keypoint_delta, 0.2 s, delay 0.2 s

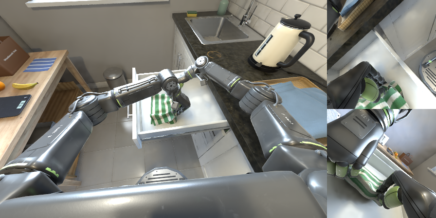R 50 510 474, -24 97 -2, -96 -24 -13, 0, tips 15 36 124, 21 50 125, 6 51 125, -12 47 121, -28 49 109. L 73 511 332, -23 97 -3, -96 -23 -13, 1, tips 12 -30 124, 21 -46 124, 2 -47 126, -13 -48 122, -28 -49 109. Base. Head -5 55. Camera 1340, 0 82 57, 100 0 0

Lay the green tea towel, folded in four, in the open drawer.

R513516504530504504529509504t504534483i497480490m498491495r500500500l500500500 L524518505510502502502499501t507466486i498517491m503510494r500500500l500500500 B500500500
